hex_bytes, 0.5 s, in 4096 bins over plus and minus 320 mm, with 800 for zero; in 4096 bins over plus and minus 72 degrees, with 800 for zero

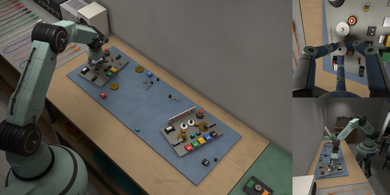R -260 1171 1221, -11 95 30, 37 32 -87, 24, tips 0 -18 145, 19 9 146, -19 9 146. Base. Camera 2085, 1 77 64, 100 -2 0

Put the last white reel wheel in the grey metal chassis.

80180A82B800800800EE3800800800800800800800800800800800800
